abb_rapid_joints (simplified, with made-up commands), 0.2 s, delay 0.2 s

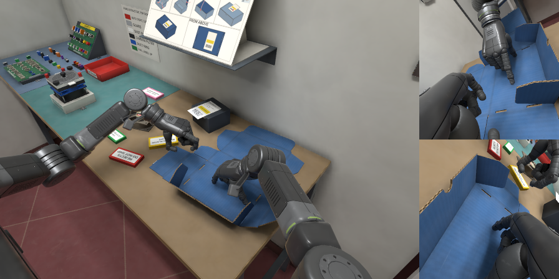R joints 78 25 -85 73 101 -54 -49, 543 -30 12, 7 0 -100, 6 100 1, 74, tips 15 -14 122, 15 107 123, 6 44 74, -10 40 66, -22 39 60. L joints 47 29 -24 83 80 -78 -44, 549 152 72, 6 -25 -97, -38 89 -25, 30, tips 15 -15 107, 16 -78 108, 6 -43 75, -10 -41 66, -22 -39 59. Torso joints 251. Base. Camera 121 -313 643, 59 49 -64, 62 -79 -3
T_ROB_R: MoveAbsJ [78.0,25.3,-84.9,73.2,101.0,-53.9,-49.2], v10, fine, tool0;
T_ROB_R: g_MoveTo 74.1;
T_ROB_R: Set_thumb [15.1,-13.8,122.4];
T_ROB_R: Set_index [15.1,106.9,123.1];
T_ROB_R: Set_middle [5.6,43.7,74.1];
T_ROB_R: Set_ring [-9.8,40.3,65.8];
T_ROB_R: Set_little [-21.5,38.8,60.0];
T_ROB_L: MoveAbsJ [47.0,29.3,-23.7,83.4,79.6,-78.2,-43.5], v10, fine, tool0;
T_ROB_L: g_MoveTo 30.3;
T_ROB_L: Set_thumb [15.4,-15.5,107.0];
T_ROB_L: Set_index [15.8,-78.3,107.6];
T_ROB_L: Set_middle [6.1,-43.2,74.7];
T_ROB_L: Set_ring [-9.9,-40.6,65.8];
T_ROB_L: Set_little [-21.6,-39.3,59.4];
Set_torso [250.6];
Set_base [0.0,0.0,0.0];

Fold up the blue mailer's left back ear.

T_ROB_R: MoveAbsJ [76.4,24.8,-85.3,71.8,101.1,-53.5,-50.7], v60, fine, tool0;
T_ROB_R: g_MoveTo 59.3;
T_ROB_R: Set_thumb [15.0,-2.2,125.5];
T_ROB_R: Set_index [16.1,105.6,123.9];
T_ROB_R: Set_middle [5.6,43.7,74.2];
T_ROB_R: Set_ring [-9.8,40.3,65.7];
T_ROB_R: Set_little [-21.3,38.8,60.1];
T_ROB_L: MoveAbsJ [50.1,26.8,-25.6,73.9,70.2,-70.0,-44.0], v200, fine, tool0;
T_ROB_L: Set_thumb [15.7,-15.7,107.1];
T_ROB_L: Set_index [16.4,-78.4,107.8];
T_ROB_L: Set_middle [6.1,-43.2,74.8];
T_ROB_L: Set_ring [-10.0,-40.6,65.4];
T_ROB_L: Set_little [-21.3,-39.4,59.1];
Set_torso [249.7];
